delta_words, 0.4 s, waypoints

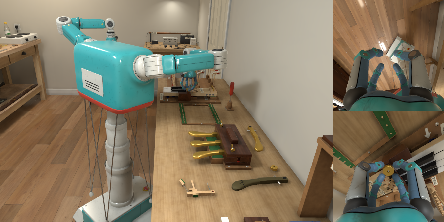R 148 517 1504, 0 100 0, -20 0 98, 31, tips 0 -22 123, 22 0 123, 0 22 123, -22 0 123. L -380 391 1830, 1 100 1, 87 -1 50, 36, tips 0 25 123, 25 0 123, 0 -24 123, -25 0 123. Base. Camera 1460, 1 41 91, 100 -2 0

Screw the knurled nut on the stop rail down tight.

R right 0 cw 4 close 13t500507500i493500500m500493500r507500500 L left 1 down 1 ccw 1 open 1t500500500i500500500m500500500r500500500
